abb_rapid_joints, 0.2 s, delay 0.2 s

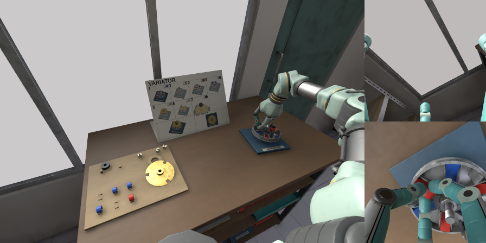R joints 105 77 -113 59 -103 88 -57, 449 -681 78, 20 2 -98, -96 -20 -20, 8, tips 0 -8 146, 12 7 146, -13 7 146. L joints 17 62 48 142 -132 93 -94, 398 390 413, 98 -20 -7, -21 -98 -5, 142, tips 0 82 147, 71 -41 147, -71 -41 147. Torso joints 356. Base. Head -30 36. Camera 100 -44 546, 70 -40 -59, -50 -87 0
T_ROB_R: MoveAbsJ [104.8,77.2,-113.4,59.2,-103.2,87.5,-57.5], vmax, fine, tool0;
T_ROB_R: g_MoveTo 8.5;
T_ROB_R: Set_thumb [0.0,-7.5,145.6];
T_ROB_R: Set_index [12.5,6.6,146.5];
T_ROB_R: Set_middle [-13.2,7.3,146.4];
T_ROB_L: MoveAbsJ [16.8,62.3,47.7,142.4,-132.2,93.2,-93.7], vmax, fine, tool0;
T_ROB_L: g_MoveTo 142.1;
T_ROB_L: Set_thumb [0.0,82.0,146.6];
T_ROB_L: Set_index [71.1,-41.0,146.5];
T_ROB_L: Set_middle [-71.1,-41.0,146.5];
Set_torso [356.0];
Set_base [0.0,0.0,0.0];
Set_head [-29.8,35.9];

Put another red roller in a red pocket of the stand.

T_ROB_R: MoveAbsJ [106.1,77.1,-113.4,59.1,-104.3,89.2,-58.1], vmax, fine, tool0;
T_ROB_R: g_MoveTo 13.7;
T_ROB_R: Set_thumb [0.0,-10.7,145.7];
T_ROB_R: Set_index [15.3,8.1,146.5];
T_ROB_R: Set_middle [-16.4,8.8,146.3];
Set_base [-0.1,-0.2,0.0];
Set_head [-29.7,35.9];
